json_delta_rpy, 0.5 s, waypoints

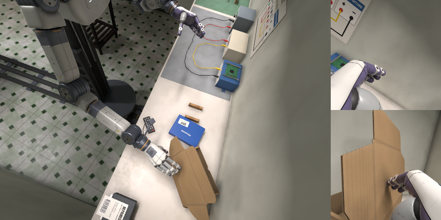R 684 -479 932, 72 9 -69, 62 -54 57, 96, tips 15 -12 123, 20 106 124, 4 106 125, -13 107 122, -28 104 102. L 565 51 1191, 46 -84 -29, -87 -49 4, 96, tips 15 12 123, 21 -106 124, 4 -106 125, -13 -107 122, -28 -104 102. Base. Camera 620 -632 1720, -6 44 -90, 94 33 10

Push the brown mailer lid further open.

{"right": {"position": {"x": 23.5, "y": 31.9, "z": -0.6}, "rotation": {"roll": 7.9, "pitch": 16.0, "yaw": -1.9}, "thumb": {"thumb_x": -0.1, "thumb_y": 0.1, "thumb_z": 0.0}, "index": {"index_x": 0.8, "index_y": -0.8, "index_z": 0.3}, "middle": {"middle_x": -0.1, "middle_y": -0.1, "middle_z": 0.0}, "ring": {"ring_x": 0.0, "ring_y": -0.1, "ring_z": 0.0}, "little": {"little_x": 0.0, "little_y": -0.1, "little_z": 0.0}}, "left": {"position": {"x": 0.5, "y": 0.5, "z": -0.2}}}
